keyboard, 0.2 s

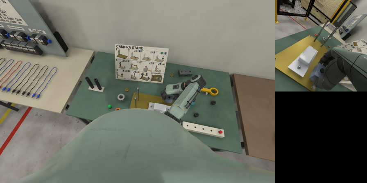R 236 856 421, 0 100 0, -98 0 22, 47, tips 20 22 149, 30 88 150, 8 88 150, -13 52 68. Base. Camera 942, 0 87 49, 100 0 0

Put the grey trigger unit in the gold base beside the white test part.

> f2 w1 x15
